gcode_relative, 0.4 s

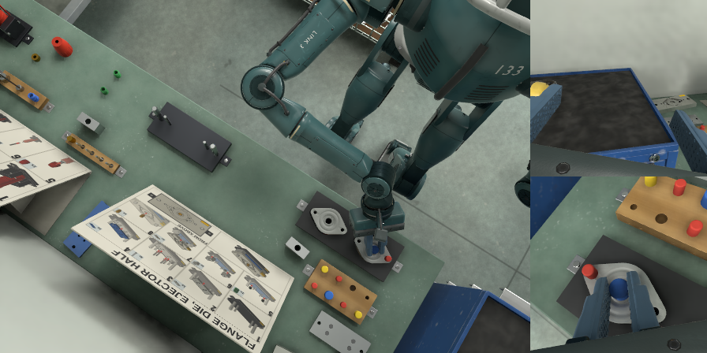R 463 85 848, 49 45 -75, 68 -74 -1, 18. L 345 421 1116, 99 -13 -7, -15 -96 -25, 110. Base. Camera 620 -114 1902, -15 -10 -98, -55 84 0

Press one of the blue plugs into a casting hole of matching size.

T1 G91 G1 X0.2 Y0.3 Z-8.1 A0.0 B0.0 C0.0 S0.2
